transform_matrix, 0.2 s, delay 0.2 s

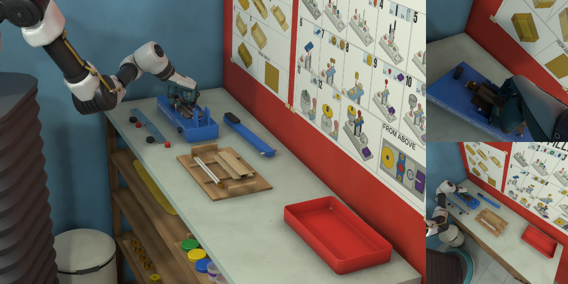R 522 -467 49, 2 -4 -100, 49 -87 4, 10, tips 18 29 106, 18 64 108, 6 44 67, -10 40 59, -21 40 54. Base. Camera -1475 -768 859, 90 9 -42, 10 -99 0
matrix: 0.872 0.489 0.023 0.522 0.489 -0.871 -0.038 -0.467 0.002 0.044 -0.999 0.049; gripper: 0.010; thumb: 0.018 0.029 0.106; index: 0.018 0.064 0.108; middle: 0.006 0.044 0.067; ring: -0.010 0.040 0.059; little: -0.021 0.040 0.054
base: 0.000 0.000 0.000

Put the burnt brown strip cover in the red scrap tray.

matrix: 0.872 0.489 0.023 0.522 0.489 -0.871 -0.038 -0.467 0.002 0.044 -0.999 0.063; gripper: 0.000; thumb: 0.017 0.033 0.104; index: 0.019 0.057 0.105; middle: 0.006 0.044 0.064; ring: -0.011 0.042 0.056; little: -0.021 0.041 0.051
